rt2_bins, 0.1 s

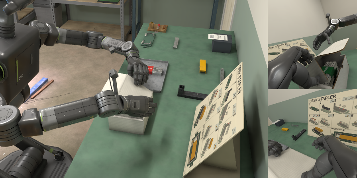R 635 -107 157, -18 76 -63, 98 22 -1, 86, tips 15 -4 124, 21 97 125, 4 96 125, -12 97 121, -27 97 106. L 577 85 115, 11 -73 -67, -53 53 -66, 46, tips 15 -16 124, 21 -78 125, 4 -77 125, -12 -78 122, -28 -80 110. Base. Camera 819 -1027 845, -18 81 -56, 98 22 1

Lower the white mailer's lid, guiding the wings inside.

0 131 134 126 128 141 121 27 128 128 128 128 128 128 128 128 128 128 128 128 128 128 128 128 128 128 128 128 128 138 129 127 129 128 128 128 128 128 128 128 128 128 128 128 128 128 128 128
